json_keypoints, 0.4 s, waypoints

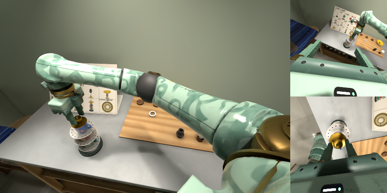R 561 -58 211, -1 1 -100, 66 -76 -1, 40. L 386 278 469, 70 -48 -53, -56 -83 1, 110. Base. Head -39 40. Camera 134 -53 599, 59 -48 -64, -63 -78 0
{"right": {"points": [562.1, -58.5, 330.7, 541.4, -35.3, 211.0, 580.7, -80.5, 210.4]}, "left": {"points": [301.4, 335.4, 532.5, 349.3, 224.4, 469.1, 421.9, 332.2, 468.4]}, "base": [0.0, 0.0, 0.000], "head": [-0.682, 0.699]}

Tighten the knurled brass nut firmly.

{"right": {"points": [562.4, -59.1, 330.4, 532.3, -50.5, 210.8, 590.1, -66.2, 210.1]}, "left": {"points": [301.2, 335.2, 532.5, 349.1, 224.2, 469.2, 421.7, 332.0, 468.5]}, "base": [0.0, 0.1, 0.000]}
